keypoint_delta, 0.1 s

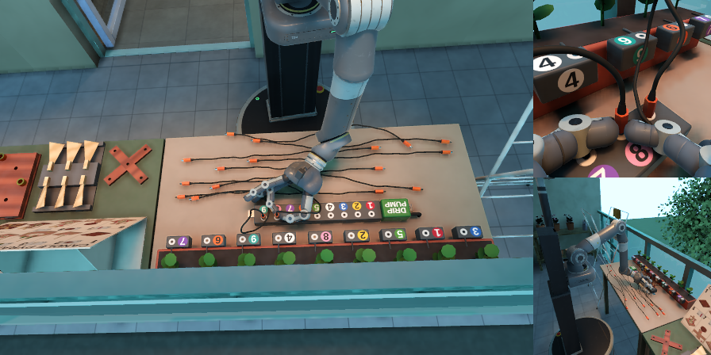R -32 964 318, -60 37 -71, -77 -2 64, 4, tips 0 -15 158, 30 95 176, 0 12 160, -30 94 177. Base. Camera 1009, -6 91 41, 100 7 0

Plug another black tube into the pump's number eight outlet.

R500503501498501502504501497t500517489i500500499m500473482r500501500 B500500500
